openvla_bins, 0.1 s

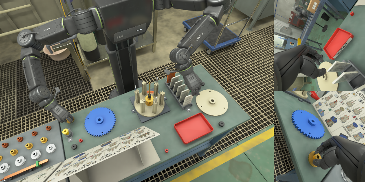R -372 151 883, 6 57 82, 81 46 -37, 13, tips 12 25 104, 20 49 106, 5 52 105, -9 35 47, -18 35 43. L 273 0 793, 34 42 84, -40 -74 53, 17, tips 13 -24 104, 20 -54 105, 5 -54 105, -8 -34 56, -18 -33 50. Base. Camera 824, -6 -56 -82

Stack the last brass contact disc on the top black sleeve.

141 122 119 128 126 126 0 128 129 128 128 128 128 128 128 128 128 128 128 128 128 128 128 128 128 128 128 128 54 128 128 128 128 128 128 128 128 128 128 128 128 128 128 128 128 128 128
